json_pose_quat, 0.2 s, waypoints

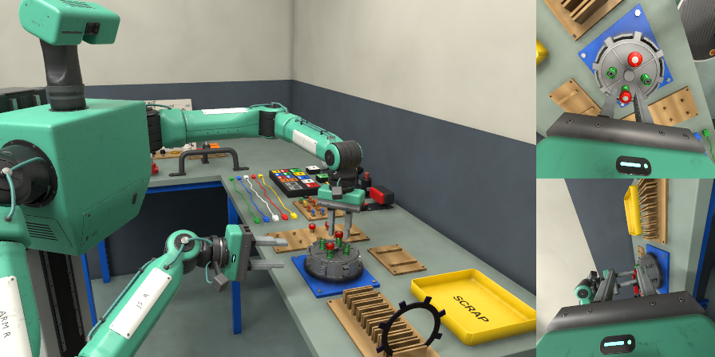R 535 5 146, 85 50 -16, -14 -8 -99, 40. L 643 223 105, 0 -1 -100, -98 21 -1, 31. Base. Camera 714 -750 585, -25 91 -33, 97 26 0
{"right": {"position": [0.535, 0.005, 0.146], "rotation": [0.562, -0.663, 0.377, -0.321], "gripper": 0.040}, "left": {"position": [0.643, 0.223, 0.105], "rotation": [0.000, 0.629, -0.777, 0.004], "gripper": 0.031}, "base": [0.000, 0.000, 0.000]}

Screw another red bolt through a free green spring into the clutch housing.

{"right": {"position": [0.535, 0.005, 0.147], "rotation": [0.562, -0.662, 0.377, -0.321]}, "left": {"position": [0.643, 0.223, 0.106], "rotation": [0.002, 0.788, -0.615, 0.002]}}
